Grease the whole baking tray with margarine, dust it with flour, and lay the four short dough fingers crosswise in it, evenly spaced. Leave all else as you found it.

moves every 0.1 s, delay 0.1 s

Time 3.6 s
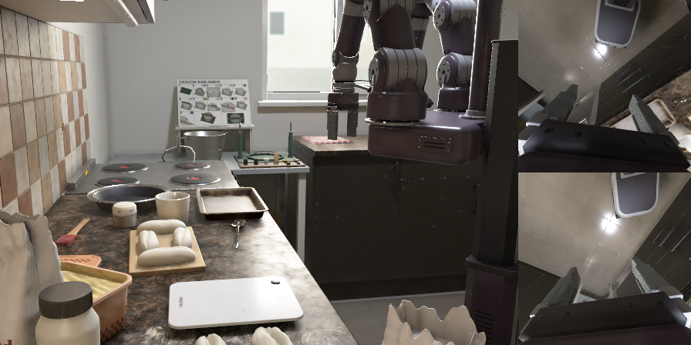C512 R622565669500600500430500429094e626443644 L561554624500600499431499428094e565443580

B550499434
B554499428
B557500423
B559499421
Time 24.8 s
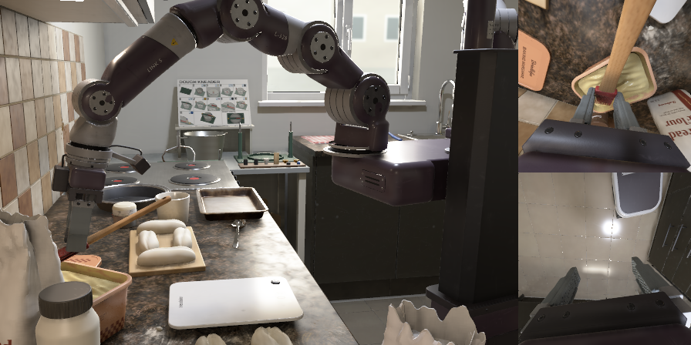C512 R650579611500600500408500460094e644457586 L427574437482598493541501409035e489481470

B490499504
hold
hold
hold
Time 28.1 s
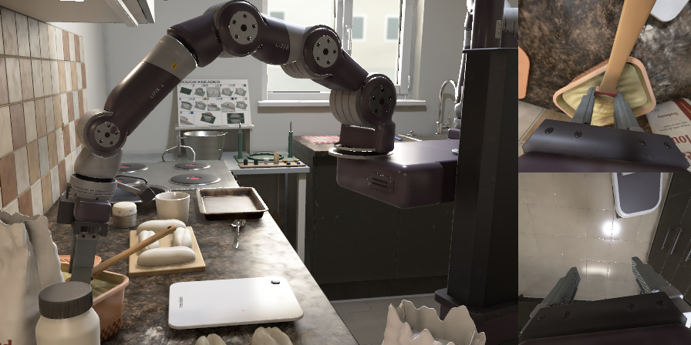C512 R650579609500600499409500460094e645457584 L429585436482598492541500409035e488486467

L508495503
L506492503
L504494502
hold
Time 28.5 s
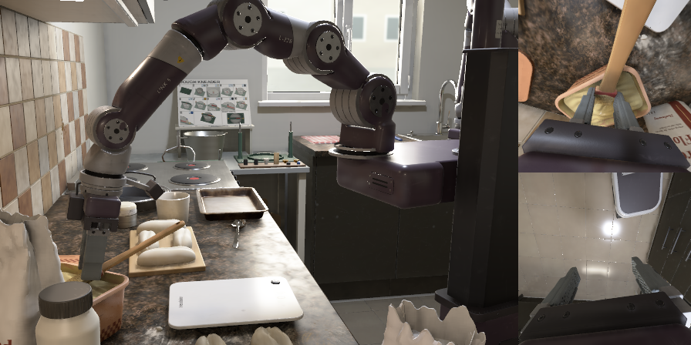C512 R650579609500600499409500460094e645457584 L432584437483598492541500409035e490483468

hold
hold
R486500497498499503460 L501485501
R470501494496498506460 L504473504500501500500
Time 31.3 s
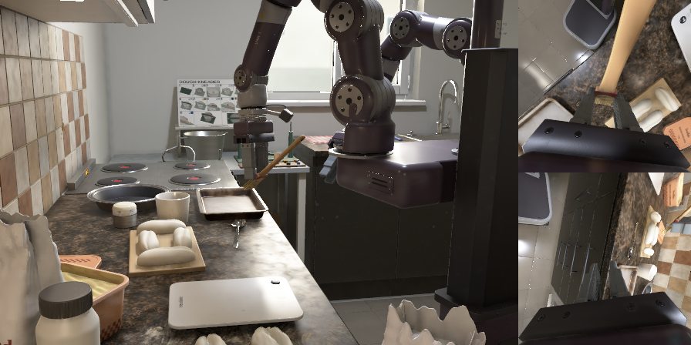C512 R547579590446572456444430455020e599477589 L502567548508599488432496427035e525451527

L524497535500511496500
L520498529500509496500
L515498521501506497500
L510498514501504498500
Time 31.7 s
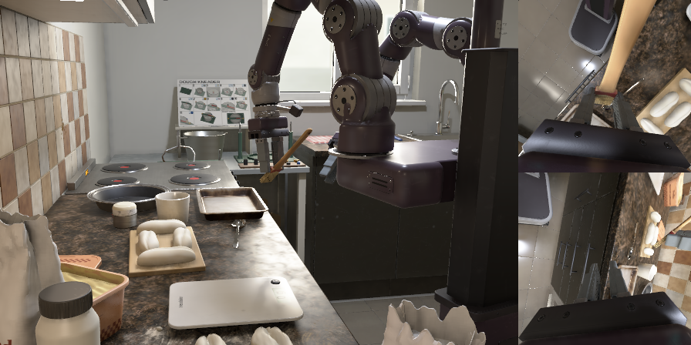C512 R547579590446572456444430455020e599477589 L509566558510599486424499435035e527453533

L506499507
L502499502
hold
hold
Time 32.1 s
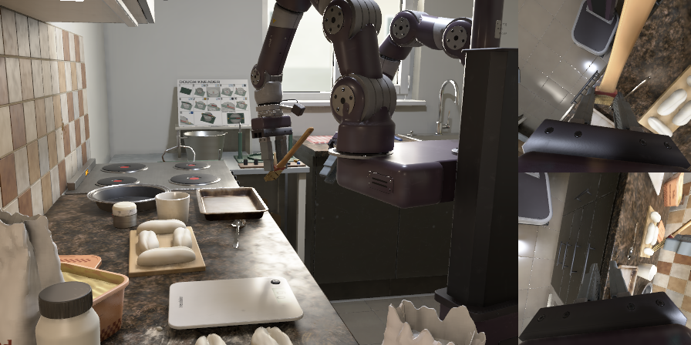C512 R547579590446572456444430455020e599477589 L510566560511598487423500436035e528453534

hold
hold
hold
R502498499 L501499498
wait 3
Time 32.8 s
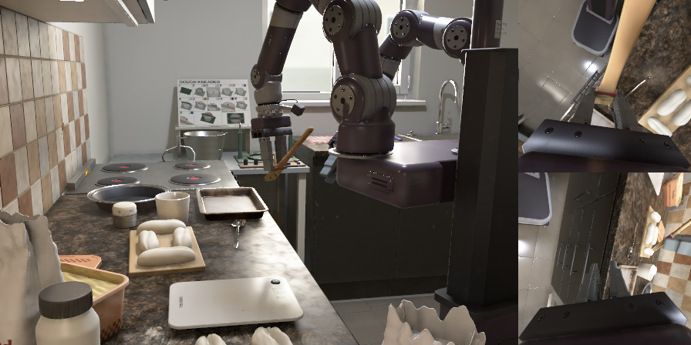C512 R547579590446572456444430455020e599477589 L510566560511598487423500436035e528453534

hold
B502498503
B506493508
R501500500 B511488514
L503499502 B516484520
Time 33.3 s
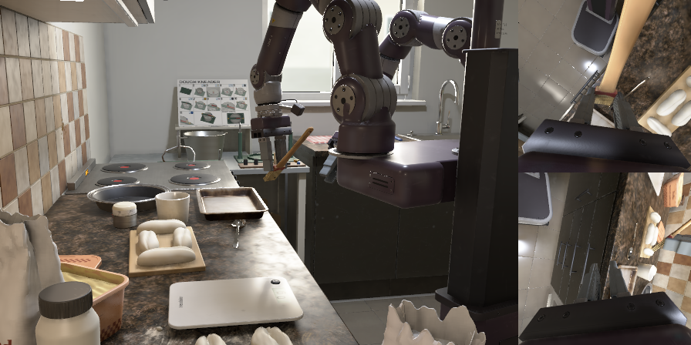C512 R547579591447572455445431454020e599477592 L510566560511599487424500435035e529453536

B521479525
B525474530
B529470536
B533467541
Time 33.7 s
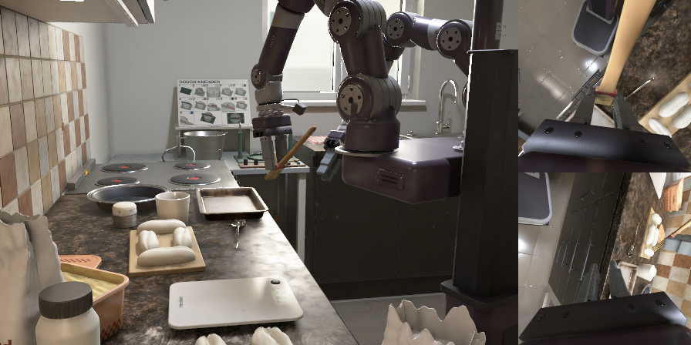C512 R545579599451572451449430450020e597477605 L511566566512598488429500429035e532453543

B537464545
B540461549
B544457553
B547455556
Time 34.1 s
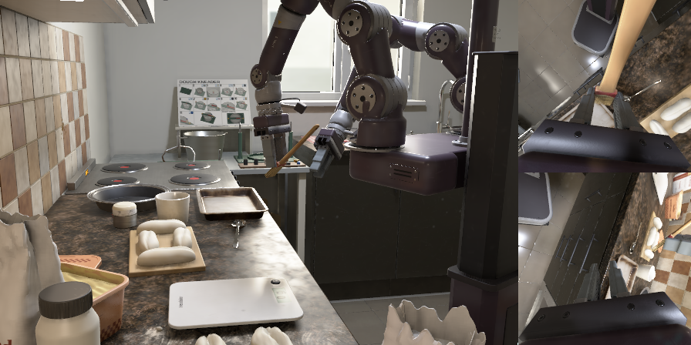C512 R540579614459572444457430442020e590477626 L511566575514599490441500419035e535453555

B549453559
B550451561
B552449563
B553449564
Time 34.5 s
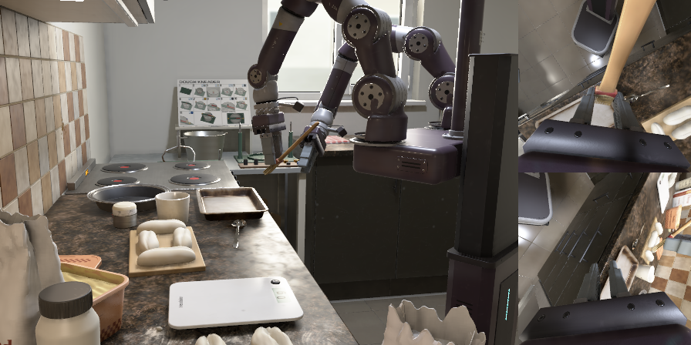C512 R532579628468572438467430436020e578477651 L510566586515598492455500411035e536453571

B554449565
B555448566
B553449564
B553449563
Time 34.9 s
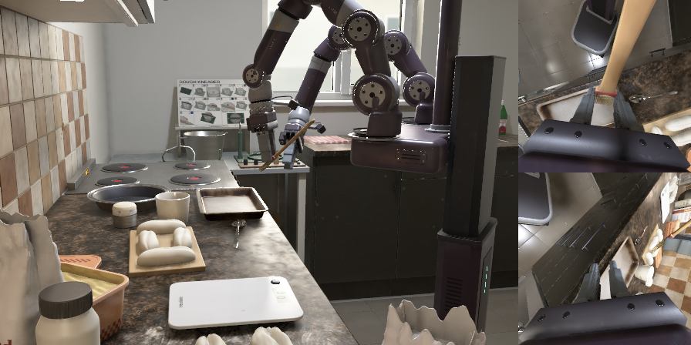C512 R518579645482572433481430431020e560477674 L506566599517598495475500403035e535453588

B551451562
B550452561
B547454557
B545457554
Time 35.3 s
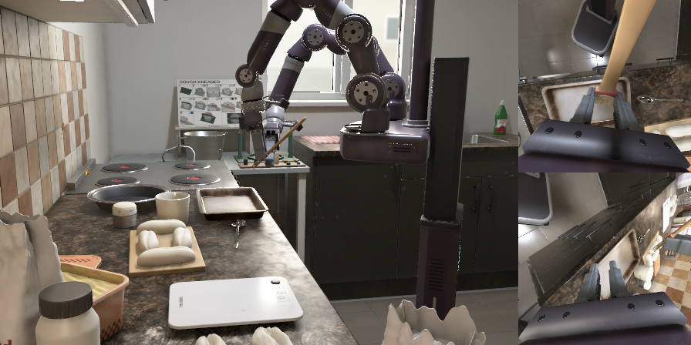C512 R505579655493572431493430429020e540477692 L501566607517598498490500400035e530453603

B542459551
B538462546
B535465542
B531469538
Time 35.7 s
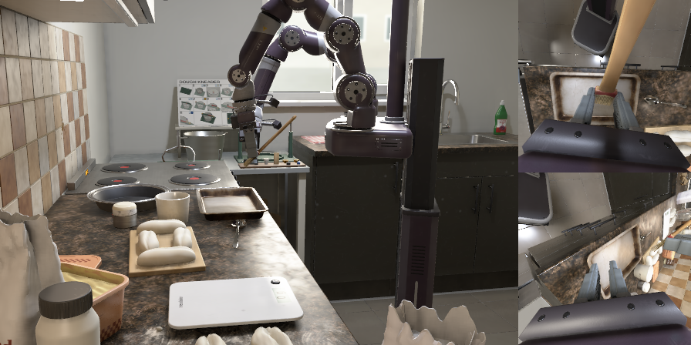C512 R492579663503572430503430428020e522477704 L495566615517598501505500400035e525453614

B527473533
B522477528
B517482522
B513487516
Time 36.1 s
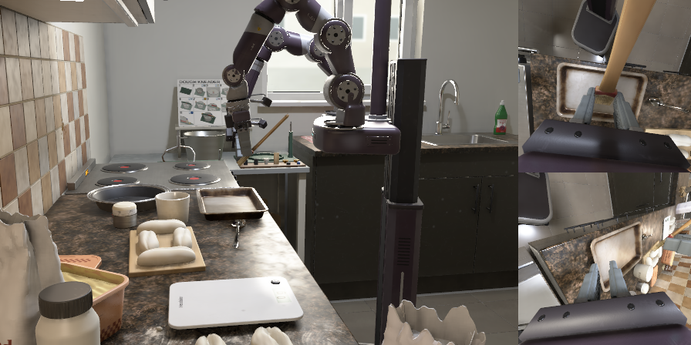C512 R484579666510572431510430429020e511477710 L490566619517598502514500401035e521453621

B509492511
hold
hold
hold
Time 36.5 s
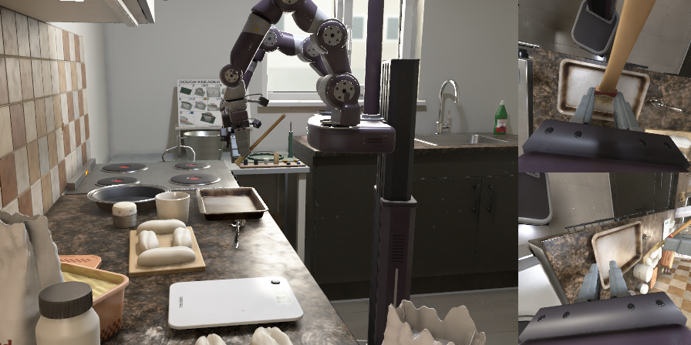C512 R481579667512572431512430429020e508477711 L489566620517598503517500401035e520453622

hold
hold
hold
R496508492
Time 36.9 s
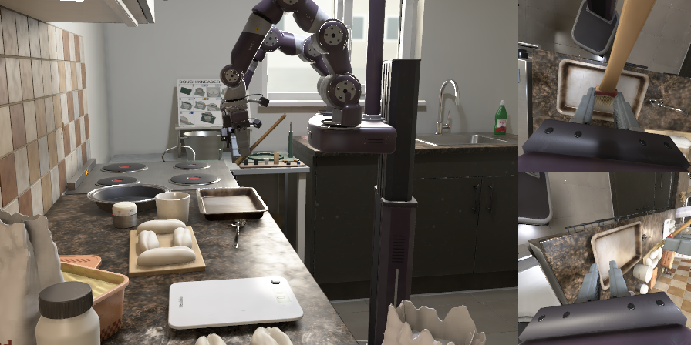C512 R481579666512572431512430429020e508477711 L489566619517598503517500401035e520453622

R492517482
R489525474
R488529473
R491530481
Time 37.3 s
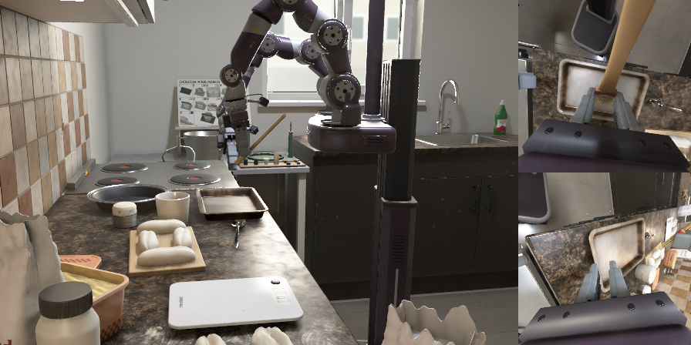C512 R477587659512572432512430429020e503487704 L489566619517599503517500401035e520453622

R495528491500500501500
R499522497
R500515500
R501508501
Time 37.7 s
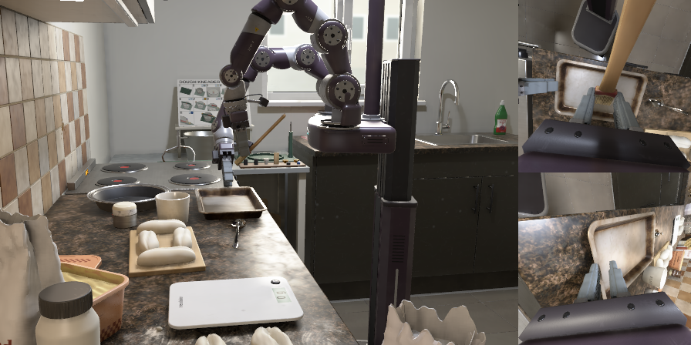C512 R475597654512572431512430429019e500495702 L489566619517598503517500401035e520453622

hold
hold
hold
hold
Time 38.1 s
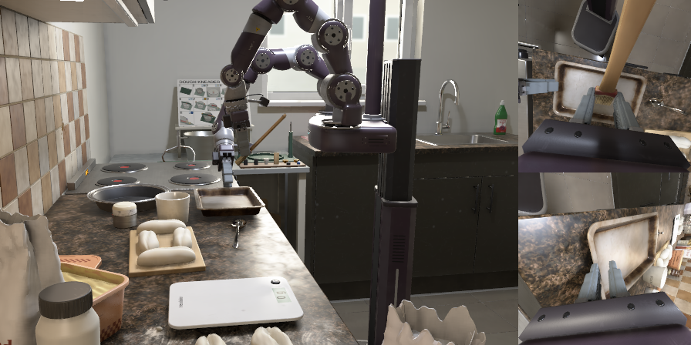C512 R475598655512571431513430430019e500496702 L489566620517598503517500401035e520453622

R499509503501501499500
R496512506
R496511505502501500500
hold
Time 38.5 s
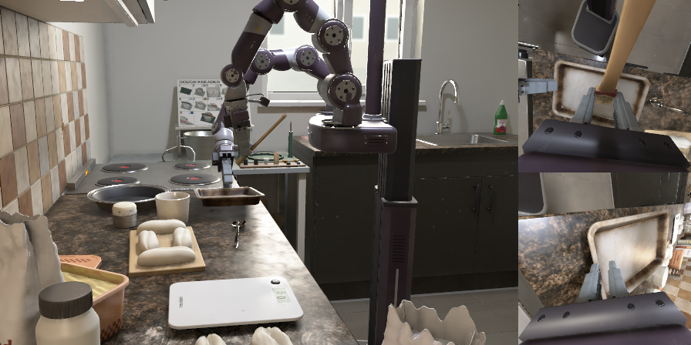C512 R474599657512571431512430429019e499498704 L490566620517599503517500401035e520453622

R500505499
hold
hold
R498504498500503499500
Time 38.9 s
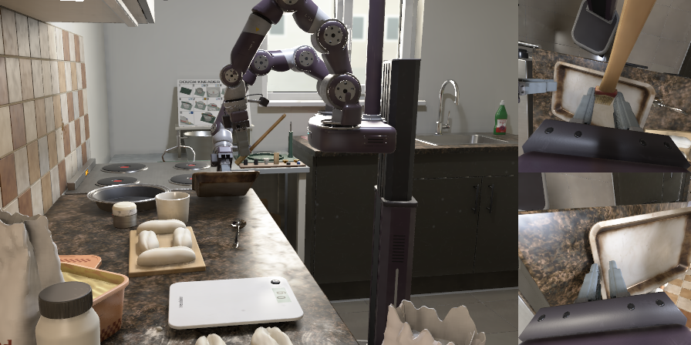C512 R473600657511572432512431429019e499497704 L489566620517598503517500401035e520453622

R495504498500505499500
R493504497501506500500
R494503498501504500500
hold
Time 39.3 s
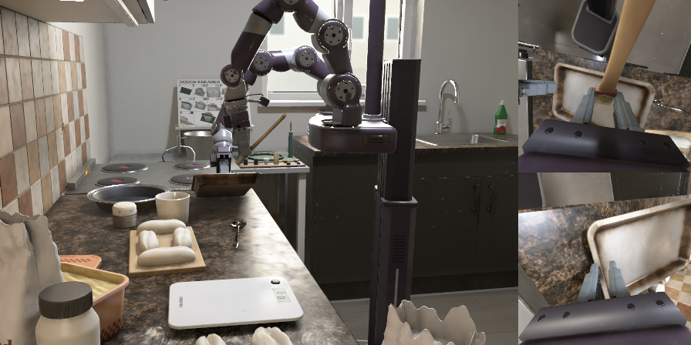C512 R471600656508572431506431428019e499497703 L489566620517599503517500401035e520453622

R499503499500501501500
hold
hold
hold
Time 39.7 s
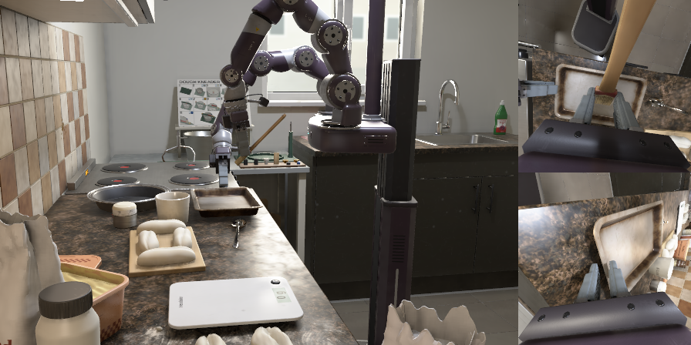C512 R471601656507572431506431428020e499498703 L489566619517598503517500401035e520453622

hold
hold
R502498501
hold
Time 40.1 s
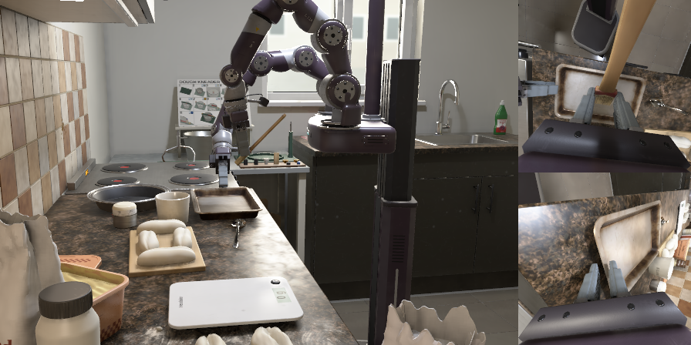C512 R471600656507572431506431428020e500498703 L489566619517598503517500401035e520453622

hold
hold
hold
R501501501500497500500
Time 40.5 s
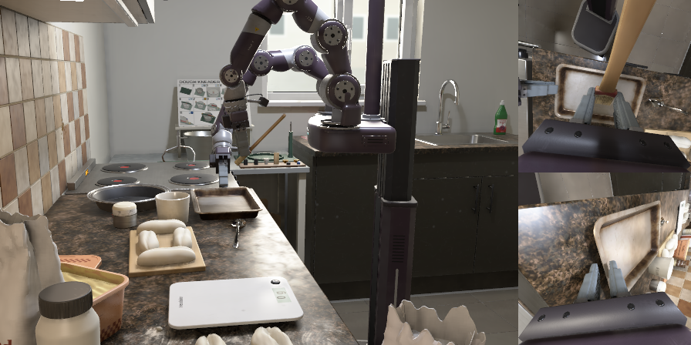C512 R471600656507572431506431428020e500498703 L489566619517598503517500401035e520453622

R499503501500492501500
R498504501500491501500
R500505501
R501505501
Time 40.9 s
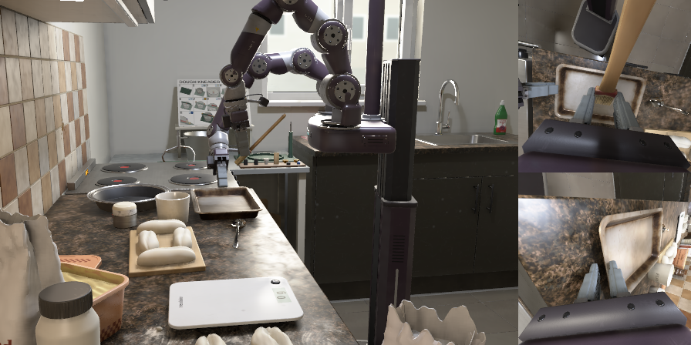C512 R470602656513572432513431429021e498501703 L489566619517598503517500401035e520453622

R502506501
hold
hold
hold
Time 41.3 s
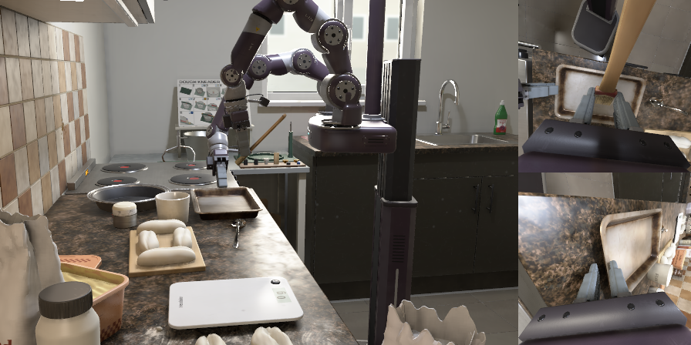C512 R470602656513571431513430430021e498502704 L489566619517598503517500401035e520453622

hold
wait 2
L499508490500500499500
L497519479501500497500
L494528468502499496500
